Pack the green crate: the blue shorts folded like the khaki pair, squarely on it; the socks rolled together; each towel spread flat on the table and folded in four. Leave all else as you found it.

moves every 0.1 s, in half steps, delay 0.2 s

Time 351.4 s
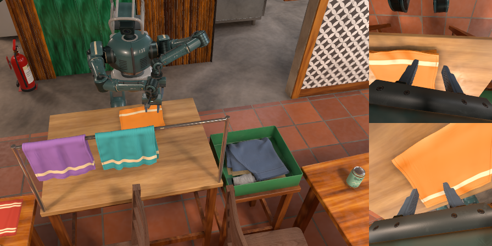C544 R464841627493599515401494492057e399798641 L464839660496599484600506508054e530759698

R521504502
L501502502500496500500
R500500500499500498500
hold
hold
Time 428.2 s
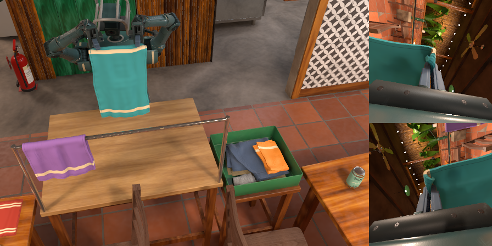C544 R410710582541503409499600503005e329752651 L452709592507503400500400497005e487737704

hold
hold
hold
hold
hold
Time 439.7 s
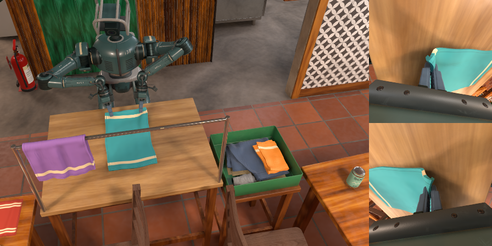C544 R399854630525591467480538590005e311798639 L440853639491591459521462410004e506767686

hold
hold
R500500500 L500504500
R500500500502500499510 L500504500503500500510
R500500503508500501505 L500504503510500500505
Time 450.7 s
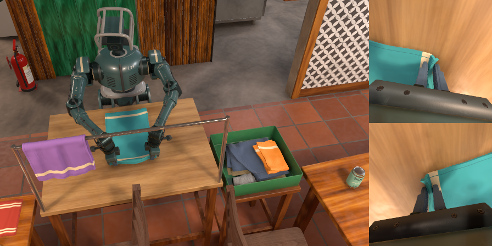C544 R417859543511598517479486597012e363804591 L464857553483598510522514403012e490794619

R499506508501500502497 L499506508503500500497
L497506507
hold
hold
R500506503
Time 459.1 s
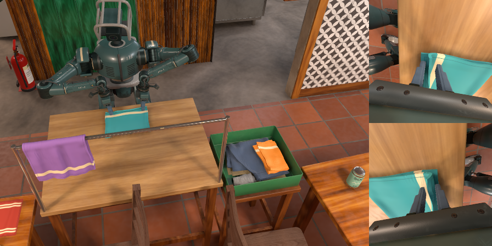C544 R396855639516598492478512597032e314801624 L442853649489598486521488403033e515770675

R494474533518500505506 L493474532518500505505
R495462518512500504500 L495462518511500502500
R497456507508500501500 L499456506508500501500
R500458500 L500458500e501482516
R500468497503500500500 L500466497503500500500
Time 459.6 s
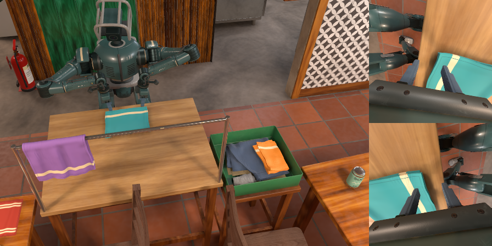C544 R394848647513599506478497598051e314797624 L440847657486599500521503402052e517769678

R500482497 L500480497
hold
L500500500
R500500500
hold
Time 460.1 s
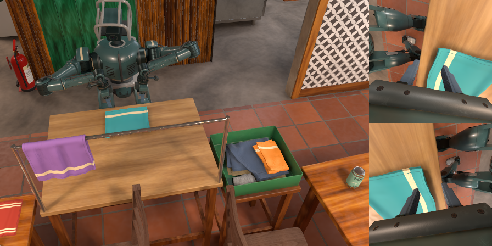C544 R394842646513599507478496598051e315795624 L440841657485599502521505402052e517767680

hold
R506500488501492502500 L502500499500492500500
R515498472501484502500 L504500495502484499500
R525498458501474502500 L506500491503474500500
R531498447501468502500e527500486 L508500490501468502500
R536498443501464502500 L508500490501464502500
R537498445501464502500 L508500490500464500500
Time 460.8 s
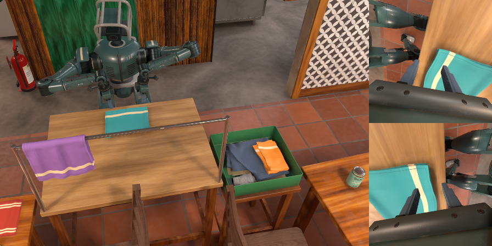C544 R398842640511599510465494594051e319796622 L441841656485599501534506406052e518767681

R539500451501464502500 L506500488500464500500e499488508
R540500453500464500503 L506500491500464500500
R541500457500464500500 L506500491503464500500
R542500459501464502500 L506500491503464500500
R542500463501464502500 L506498491501464502500
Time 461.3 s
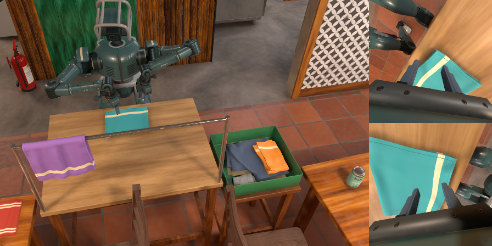C544 R408842627506599514437493577051e332797618 L443841653484599497563507422052e518765683

R543500467501464502500 L506498491500464500503
R544500472500464500500 L506500491500464500500e497488507
R543500475500464500500 L506502491500464500500e495486506
R546502478501464502500 L506504491501464502500e496490505
R548506481500464503500 L504504492501464502500
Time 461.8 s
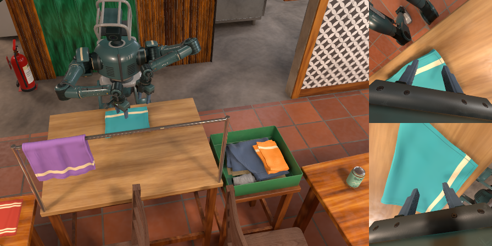C544 R419842618500599517416491553054e347797617 L445841650485599493584509447055e517763684

R551508482498464501500 L504506492498464501500
R553510482500464500500 L505510494498466501500
R556512486501464502500 L504512492500466503500
R557514487500464503500 L506514491501464502500
R559514490498464501500 L504516492500464500500e489486495
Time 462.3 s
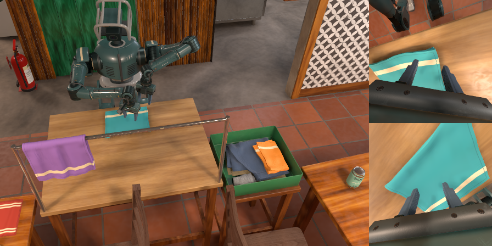C544 R433844613493598516403489523054e365798618 L446842649487598489597511476055e516762685

R560516492498464501500 L505516494498464501500e488488496
R563518495501464502500 L505516494498464501500e497504492
R562518498501466502500 L505516494500464503500e504518488
R552516501498472501500 L503514493501470502500e504514488
R537512501497480500500 L502510496500478500500
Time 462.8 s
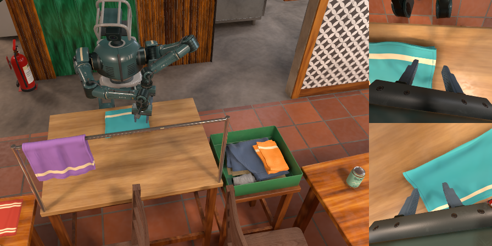C544 R448848612486598514401487491054e386798626 L447846647489598485599512509055e515762683

R520506501500488500500 L500506497
R507502500
hold
hold
R499510498499502498500 L498510501
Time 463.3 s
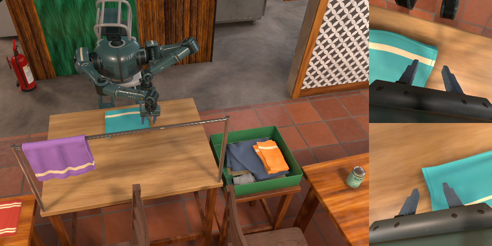C544 R455850612484598511403487478054e393799631 L448848646491598484597512521055e515762681

R497520500 L497520500
R494526499 L497526500
R494526499 L498524497498500501500e504522485
R494526499 L499524498e508528487
R496524501 L499522498e505526487
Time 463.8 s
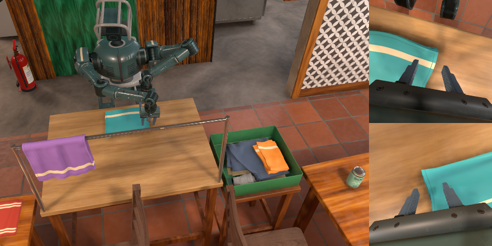C544 R454854612485598511403487479054e391801629 L447852646491598484597512521055e514765678

R497514500 L497514500e503516491
Le502506496
R500500500
hold
hold
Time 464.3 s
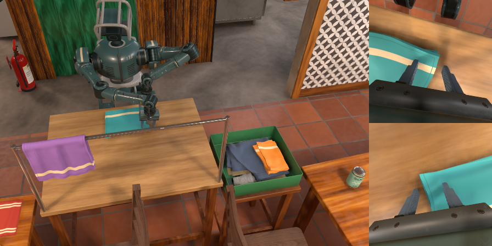C544 R454858612485598511403487479054e391803629 L447856645491598484597513521055e515768676

R500502500 L500502500
R498504501 L500504500
R498506501 L500504500
R498506501 L499504498
R498506501500500500500 L499504498
L499506498
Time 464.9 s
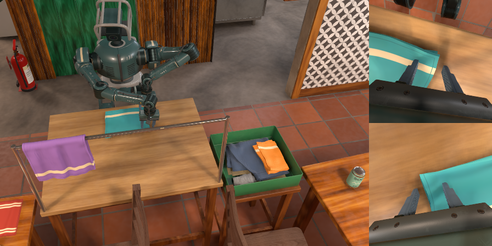C544 R453858612485598511403488479054e390803629 L447857645491598484597513521055e515769676

hold
R500504500 L500504500
hold
hold
R498504501500500500494 L500504500501500502493
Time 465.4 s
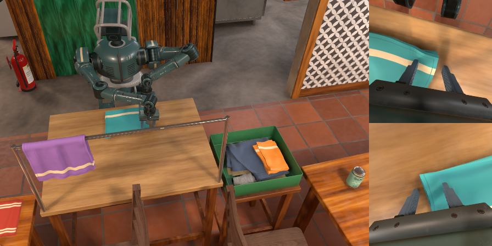C544 R453858612486598511403488479054e390803629 L447857645491598484597513521055e515769676

R496504501500500503500 L497506500
R493504497501500504492 L493504497500498503488
R491504497499500506500 L491504497
R491504497499500506492 L492502499498500504494
R489504498499500506500 L492502499499500506500
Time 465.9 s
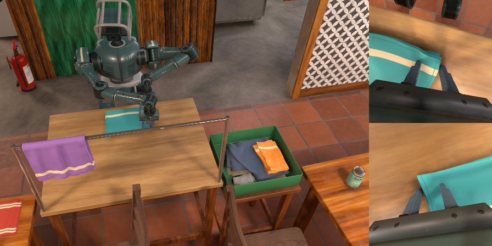C544 R453858612484598510403487479042e390803629 L446857645490598484597513522043e514769675

R491502497499500506494 L493502497499500506492
R491502497499502508500 L493504497499500506500
R492502499499502508493 L493504497499500506494
R492504499499500508500 L492502499499500508500
R492502499499500508494 L492502499499500508493
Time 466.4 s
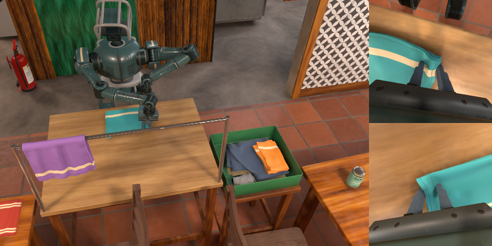C544 R451858611479597509404481480023e391803629 L444857645485597482596518521024e515770675

R491504497499500508500 L492504499499500508500
R492502499499500508494 L493504500500500507495
R491504497 L493504500
R493504497501500502494 L493504500500500503492
R493504497500500500500 L492504499500500500492
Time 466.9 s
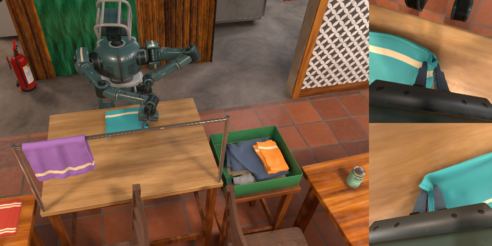C544 R449858611473596508405475479014e393803630 L442857644479596481595524521015e517772677

R493504497 L492504499
R493504497
R493504497500500500494 L497504500500500500494
R496504498
hold
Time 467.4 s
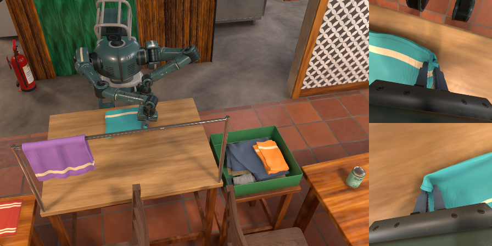C544 R448858611473596508405475479012e391803629 L441857644479596481595524521013e516772676

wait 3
R499492498 L497492500
R496478498502500499500 L496480501
R489464498502500496500 L491464497502500499500
R481454497503500493500 L484454494502500496500
R471452493501500492500 L473452492501500492500
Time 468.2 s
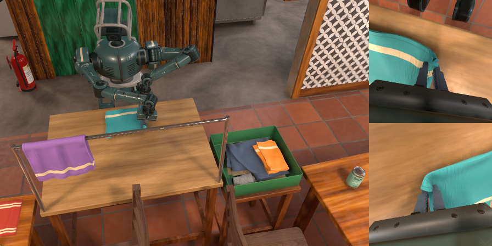C544 R447854610474596508405476479011e389801628 L440853644480596481595524521013e516770676

R464456491503500491500e446468475 L464458494502500489500
R460464491504500488500e436466474 L458464493502500486500e439458469
R460470491504500485500e428474474 L457468491504500485500e434460468
R464478494504500485500 L463478492502502486500e442470472
R472486495503500491500 L472486495503502491500
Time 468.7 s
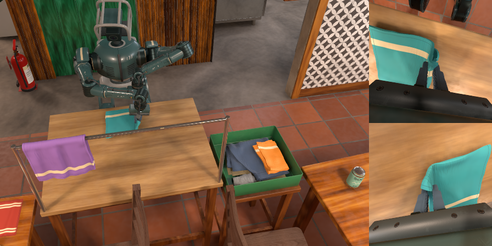C544 R438844608484598511403486479011e374794621 L431842642490598484597514522013e503760670

R486494498501500494500 L486494498
hold
hold
L500500500
L500500500499500498500
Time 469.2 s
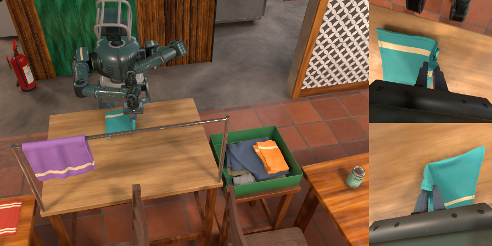C544 R434842607489599512403492479011e367794619 L427841641494599485597509521013e498759667

B500495500
B500487500
B500479500
B500473500
B500470500
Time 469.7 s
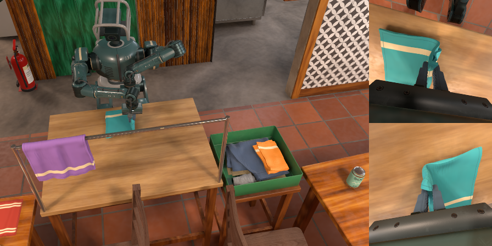C544 R430842606489599512403491479011e363794618 L423841640494599485597509521013e493758666

B500472500
B500477500
B500484500
hold
hold
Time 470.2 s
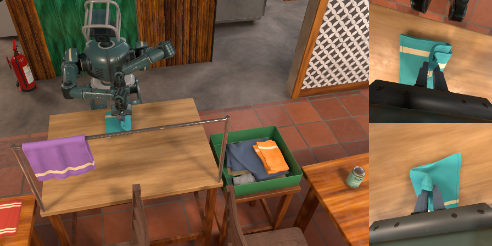C544 R417842603489599512403492479011e350794615 L410841637495599485597509521013e480758663

hold
hold
hold
hold
hold
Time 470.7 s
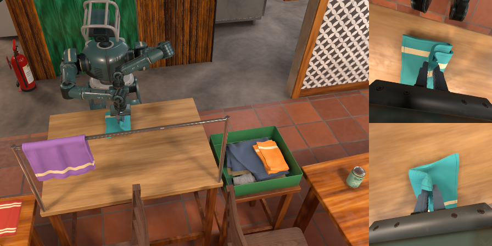C544 R417842604489599512403492479011e350794615 L410841637494599485597509521013e480758663

hold
R492502499501500494500 L492502499501500494500
R483506497502500489500 L483506497502500489500
R472512495505500479500 L471510493503500481500
R468516496506500474500 L467514494504500475500
R464520494504500475500 L462520495504500475500
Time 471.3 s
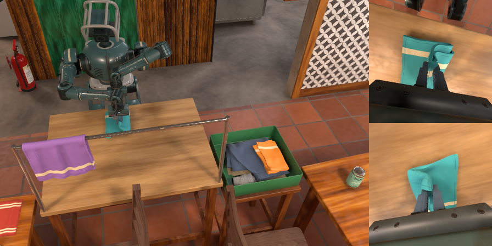C544 R414843603496599513402499479011e343796614 L407842636502599486598501522013e472757660

R464524494504500478500 L464524494504500478500
R468528493505498479500 L468528493503500481500
R470530492505498482500 L469528495503500481500
R475526496504500488500 L475524496502500486500
R483518497503500491500 L481518497501500492500
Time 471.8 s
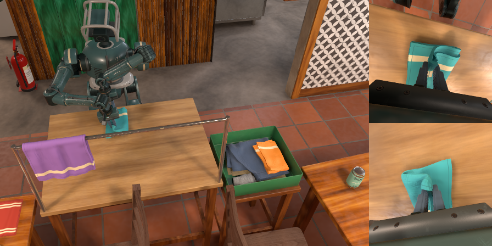C544 R405850601516597518404520478011e325804613 L398848635522597491596480521013e451759651

R492510499501500494500 L492512499
hold
hold
hold
hold
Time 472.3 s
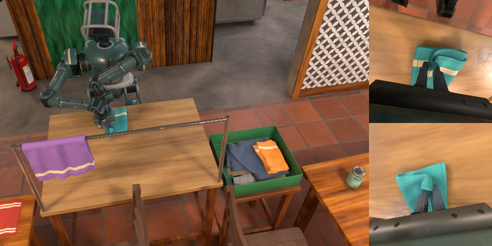C544 R402852601520596519405524479011e320807613 L396851634526596491595476521013e446761650

R499500498500500503507 L499500498500500500505
R496500498499500506515 L496500498501500502514
R491500497499500506500 L492500499501500504500
R486500498499500508522 L486500498499502508521
R481500497499500508500 L481500497499502508500e497496502
R475500496499500508525 L475500496499500508525e491498501
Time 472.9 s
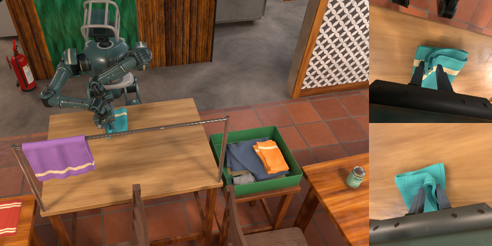C544 R401852600517597518405521479030e321806613 L395851634524597492595479521031e446762649

R467500494499500508500e482488503 L468500493497500507500
R463500492499500508519e482488503 L465500492497500507519
R465494492499500506500e476488504 L464496494499500506500
R469490495500500503507e476490504 L467490494500500503507
R485480496500500497500e485496503 L483480497500500497500
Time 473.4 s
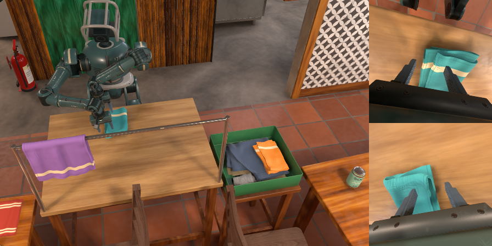C544 R393852599510598517403513478072e317804614 L387851632517598489597485521072e442762649

R503474500501500492500e491496501 L503472500503500493500
R517478503501500492500 L517478503501500492500
R522488507503500493500 L524488503500500493500
R518494505 L517496503
hold
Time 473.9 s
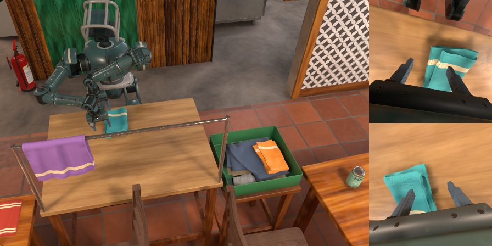C544 R392847598514598517404517479076e315802614 L386846632521597490596481521076e441760650

hold
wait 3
L500500500502500499500
R500502500
hold
hold
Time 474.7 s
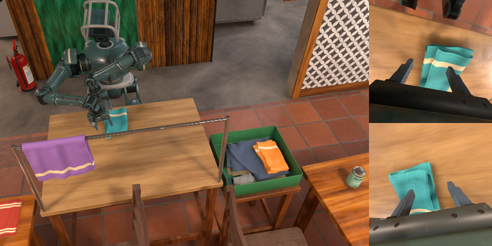C544 R394847599515597518404519479076e316803614 L387846632522597491596480521076e441760650

hold
R506510505499500498500 L507512500
R514522510499500496500 L514522500
R514528510 L514528500
R510528508500500497500 L509530499499498498500
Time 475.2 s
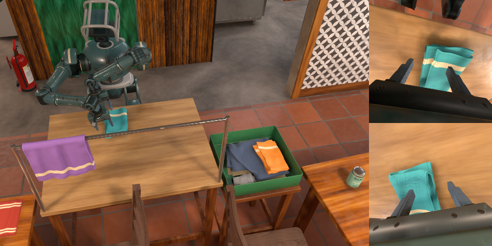C544 R395849600516597518404520479076e316804614 L389848632522597491596480521076e442761650

R505528504 L504532499
R502528503 L502530499500500500500
R501518502 L502518499
R500508500
hold
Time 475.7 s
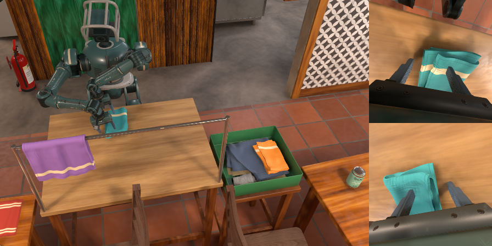C544 R397856601517597518405521479076e316808614 L390855632523597491596480521076e441764648

L500500500
hold
hold
hold
L500500503
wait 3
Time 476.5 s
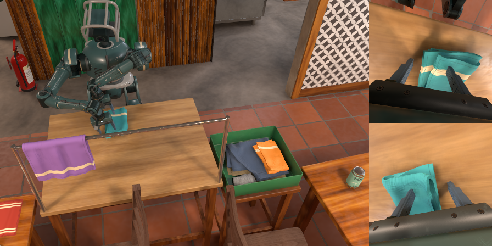C544 R397856601517597518405521479076e316808614 L390855632523597491596480521076e441764648

hold
R501504502 L502504499
R501506502 L502506499
R501508502 L502506499
R503508500 L502506499
R503508500 L502506499
hold
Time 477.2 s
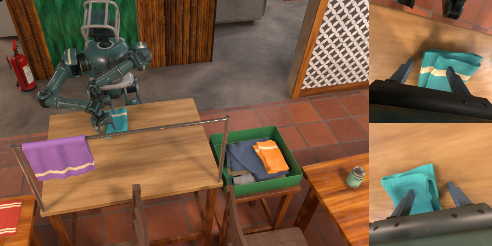C544 R397857601517597518405521479076e316808614 L390856632523597491596480521076e442765647

hold
hold
hold
R504506502500498497494 L503506500500500497494
R507508503 L506506501
R509506503500500497487 L510506500500500497489
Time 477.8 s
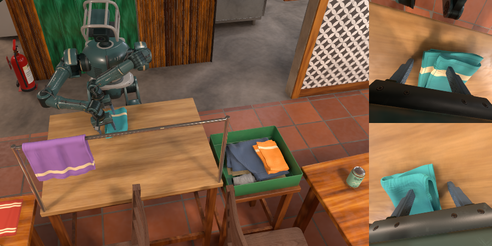C544 R397857601517597517404520479076e316808614 L390856632522597491596480521074e442765647

R512504504502500496500 L513504501501500494500
R511502502503500493493 L513502501501500492492
R511504502501500492500 L513502501501500492500
R508502501501500492494 L511502502501500492492
R511504502501498492500 L511502502501500492500
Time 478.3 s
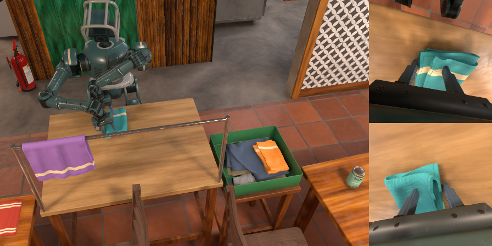C544 R399857602520596518405523479056e317809614 L392856632526596491595477521056e441765647

R509502503503498493492 L508502501501500492494
R511504502503500491490 L510504500501500492500
R510502500503500491494 L508502501501500492494
R508502501502500489500 L511502502503500491500
R508504501502500489493 L508502501504500488494
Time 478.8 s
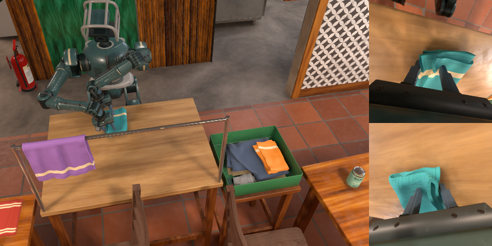C544 R401857602526594520407530479037e316811615 L394856633532594493593470521037e439765647

R508504501502500486500 L508502501502500486500
R508502501504500485494 L508502501502500486493
R511504502505500482500 L511502502503500483500
R508504501505500482492 L508502501505500482494
R508504501505500482500 L507502500505500482500
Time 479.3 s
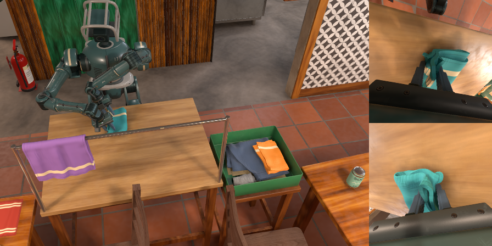C544 R403857603538590522411542480026e312814616 L397856633543590495589458520025e434766647

R508504501502500486493 L508502501502500486490
R508506501 L508506501501500492490
R508506501500500497492 L508504501500500497492
R508506501 L508506501
R506506501500500500493 L508504501500500500493
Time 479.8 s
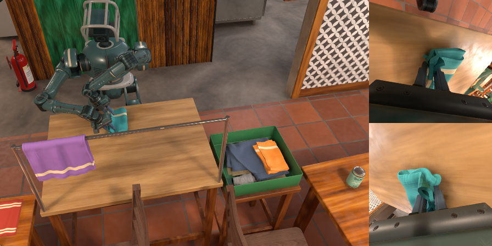C544 R405857603546585524416551481014e310818617 L398856634552585497584449519015e430768647

R504506499498500501493 L506504501500500500493
R502506499498500501493 L504504499500500500493
R502506499 L503504500
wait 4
R502498499500500503500 L503494500502500503500
R503486500499500506500 L506482501502498506500e529498497
